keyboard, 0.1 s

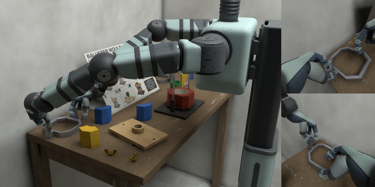R -249 529 1114, -22 89 -40, -89 -1 46, 38, tips 12 14 104, 20 65 105, 6 64 105, -8 34 56. L -351 539 1053, 31 89 35, 73 1 -68, 12, tips 9 -27 103, 20 -50 104, 5 -55 106, -8 -36 47. Base. Camera 598, 0 36 93, 100 0 0

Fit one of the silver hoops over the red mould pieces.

R> a2 r12 w8 k1 j1 L> x12
